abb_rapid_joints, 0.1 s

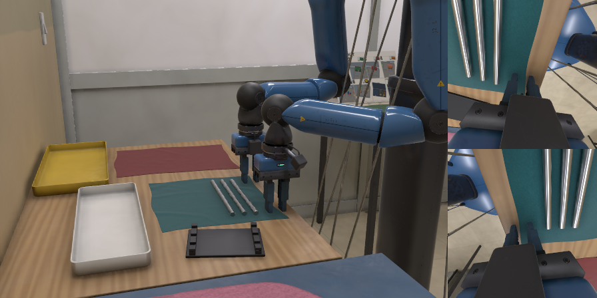R joints -21 -20 115 0 -95 -68, 293 -132 13, 0 0 -100, 100 -2 0, 22. L joints -34 -15 111 0 -96 -57, 296 69 13, 0 0 -100, -100 1 0, 22. Torso joints 737. Base. Camera 658 983 434, -24 -93 -28, -97 26 -1
T_ROB_R: MoveAbsJ [-21.4,-20.1,114.7,0.0,-94.6,-67.6], vmax, fine, tool0;
T_ROB_R: g_MoveTo 22.2;
T_ROB_L: MoveAbsJ [-34.2,-15.0,110.7,-0.2,-95.7,-56.6], vmax, fine, tool0;
T_ROB_L: g_MoveTo 22.0;
Set_torso [736.8];
Set_base [0.0,0.0,0.0];

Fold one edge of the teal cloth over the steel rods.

T_ROB_R: MoveAbsJ [-20.8,-19.4,113.8,0.0,-94.5,-68.1], vmax, fine, tool0;
T_ROB_R: g_MoveTo 10.2;
T_ROB_L: MoveAbsJ [-33.8,-14.4,109.8,-0.2,-95.4,-57.0], vmax, fine, tool0;
T_ROB_L: g_MoveTo 12.0;
Set_torso [735.9];
Set_base [0.1,0.1,0.0];
